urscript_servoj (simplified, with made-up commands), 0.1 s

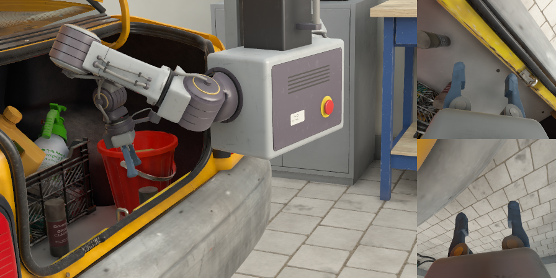R joints 146 20 -22 142 3 0 -29, 224 -325 216, 0 0 -100, 0 -100 0, 72. L joints 125 37 53 120 57 -29 32, 312 164 279, -18 -16 -97, -67 74 0, 72. Torso joints 235. Base. Camera -882 1216 791, 64 -71 -28, -75 -66 -5
right: servoj([2.5549, 0.3448, -0.3899, 2.4753, 0.0496, 0.0026, -0.5118])
right: rq_move(0)
left: servoj([2.1868, 0.6511, 0.9220, 2.0882, 0.9946, -0.5071, 0.5585])
left: rq_move(0)
set_torso([0.235])
set_base([0.000, 0.000, 0.0000])

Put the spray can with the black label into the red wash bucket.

right: servoj([2.5530, 0.3455, -0.3901, 2.4818, 0.0499, 0.0084, -0.5121])
left: servoj([2.1883, 0.6575, 0.9212, 2.0991, 0.9950, -0.5027, 0.5621])
set_base([0.039, -0.040, -0.0883])
